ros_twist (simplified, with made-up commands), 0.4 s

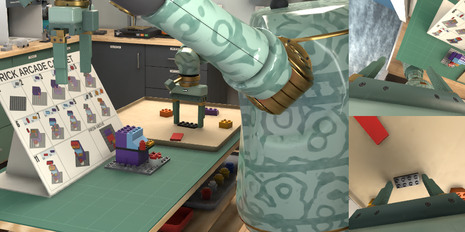R 363 -533 19, 0 0 -100, 94 -34 -1, 77. L 446 216 307, 0 0 -100, 0 -100 0, 110. Base. Camera 51 1220 499, 19 -95 -25, -98 -20 1

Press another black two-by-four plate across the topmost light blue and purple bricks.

right_twist: {linear: {x: 0.000, y: -0.001, z: -0.001}, angular: {x: 0.00, y: -0.03, z: 0.00}}
right_gripper: {position: 0.038}
left_twist: {linear: {x: 0.000, y: 0.000, z: 0.000}, angular: {x: 0.00, y: 0.00, z: 0.00}}
left_gripper: {position: 0.110}
cmd_vel: {linear: {x: 0.000, y: 0.000}, angular: {z: 0.000}}
